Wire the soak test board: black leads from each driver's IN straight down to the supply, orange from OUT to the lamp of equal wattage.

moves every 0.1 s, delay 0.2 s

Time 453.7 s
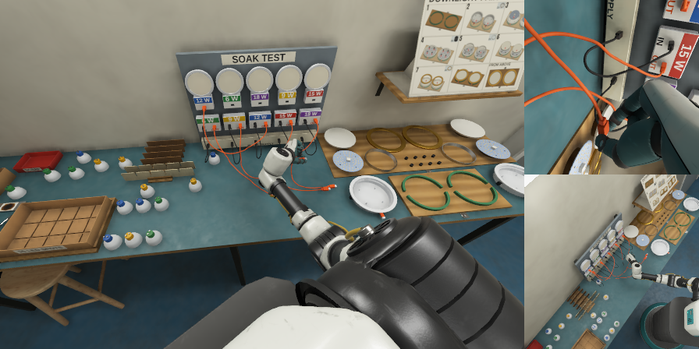C550 R539656400581556518475505597000t520537624i515561626m507545563r490543556l478542551e538626296 E464550

R502534489502512500500t500509497
R502528491501507501500t499508498
R501519494t500509497
R500510496t499508498
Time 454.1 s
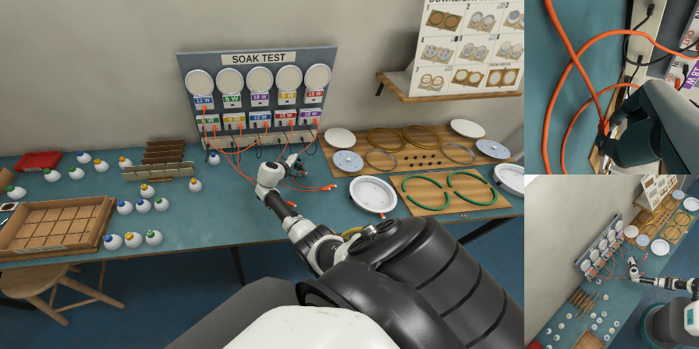C550 R541671394584555502498500600000t520537624i515561626m507545563r490543556l478542551e530626297 E464550

hold
Rt502509497i502488496
Rt503511496i502486496
Rt503509497i502489497
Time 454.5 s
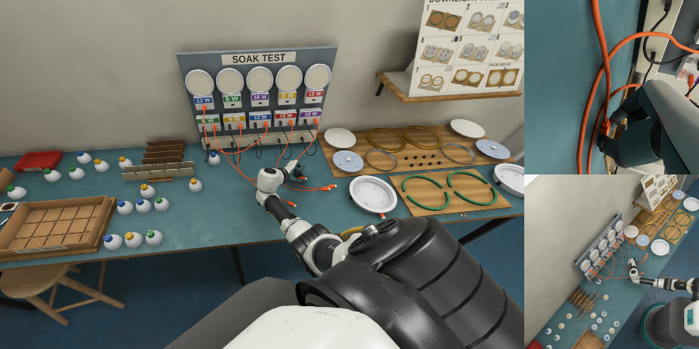C550 R541676393583556500500499600000t518538624i515562627m507545563r490543556l478542551e529626298 E464550

Rt501503499i500496499
Rt500499500i500501500
Rt500496500i500503500
Rt500494500i499504499
